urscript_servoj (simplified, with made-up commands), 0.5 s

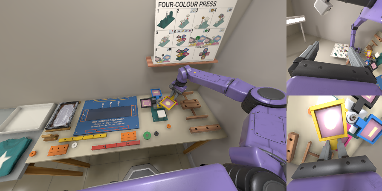R joints 101 52 66 83 81 90 -127, 556 -305 986, -6 14 -99, 81 59 3, 23. L joints 152 125 83 138 16 -74 80, 215 252 1434, 14 -97 20, 0 -20 -98, 94. Torso joints 826. Base. Head -8 49. Camera 127 -12 1539, 65 -10 -75, -15 -99 0
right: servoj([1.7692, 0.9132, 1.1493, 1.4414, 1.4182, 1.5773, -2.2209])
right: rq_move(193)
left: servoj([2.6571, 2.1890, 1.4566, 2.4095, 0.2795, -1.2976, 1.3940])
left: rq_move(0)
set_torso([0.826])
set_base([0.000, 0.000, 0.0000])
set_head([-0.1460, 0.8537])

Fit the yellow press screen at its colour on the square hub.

right: servoj([1.7781, 0.7243, 1.1458, 1.4677, 1.3831, 1.6637, -2.7525])
right: rq_move(255)
left: servoj([2.6565, 2.1922, 1.4555, 2.4106, 0.2797, -1.2999, 1.3933])
set_base([0.000, 0.000, -0.0001])
